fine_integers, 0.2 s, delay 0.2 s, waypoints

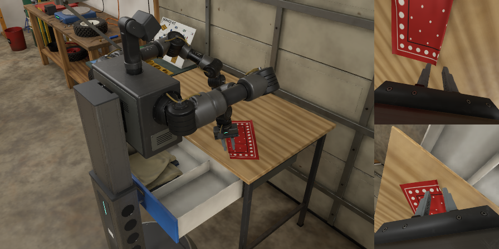R 432 -144 217, 15 -14 -98, -72 66 -20, 30. L 621 90 217, 16 -14 -98, -72 66 -21, 28. Base. Camera -502 -1026 1226, 51 65 -56, 78 -63 -3
43246,-14416,21665,-12315,27836,-2871,2986,62055,8967,21675,-12300,27795,-2943,2837,0,0,0

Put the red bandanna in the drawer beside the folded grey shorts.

45432,-14888,21665,-13885,27075,-2632,3286,61039,8500,21675,-13927,27130,-2681,3137,43,0,6
